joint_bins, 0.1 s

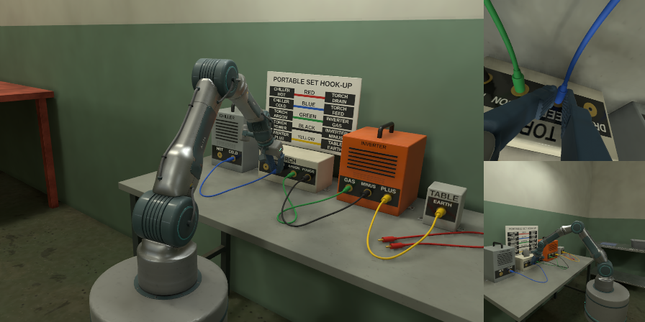R joints -4 32 92 -13 26 23, 740 19 918, 51 -7 -86, 15 99 1, 14. Torso joints 62. Base. Camera -656 -577 1405, 84 45 -29, 48 -88 2

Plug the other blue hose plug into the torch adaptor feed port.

128 124 130 129 130 127 80 128 128 128 128
